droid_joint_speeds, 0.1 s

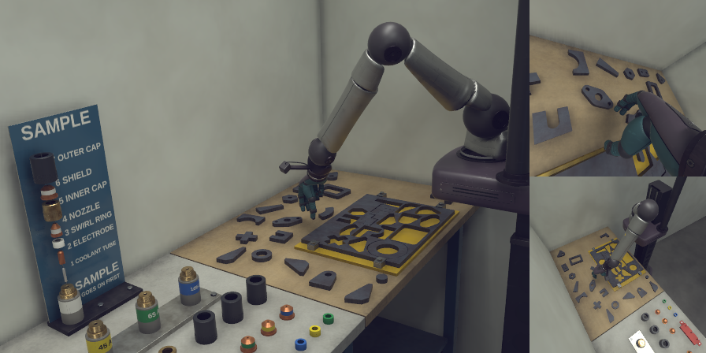R joints -54 54 -29 104 -31 21 106, 511 164 57, -4 3 -100, 76 -65 -5, 59, tips 15 10 124, 23 83 126, 6 84 125, -10 40 66, -21 39 59. Torso joints 788. Base. Camera -361 1495 723, 58 -75 -33, -80 -59 -6

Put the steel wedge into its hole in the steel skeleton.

[0.66, 0.22, 0.27, -0.71, -0.15, 0.14, -0.40, 0.38, 0.000, 0.000, 0.000, 0.000, 0.000, 0.000, 0.000, 0.000, 0.000, 0.000, 0.000, 0.000, 0.000, 0.000, 0.000, -0.002, 0.000, 0.000, 0.00]
